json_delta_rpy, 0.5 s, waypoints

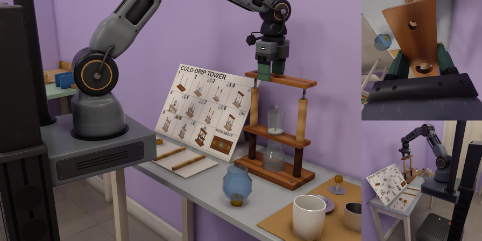R 568 -126 317, 0 0 -100, 99 16 0, 56. Base. Camera -277 -985 588, 49 81 -33, 85 -52 -2

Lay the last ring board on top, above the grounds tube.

{"arm": {"position": {"x": -0.3, "y": 0.4, "z": -7.0}, "rotation": {"roll": -0.3, "pitch": 0.1, "yaw": 0.0}, "grip": 0.49}}
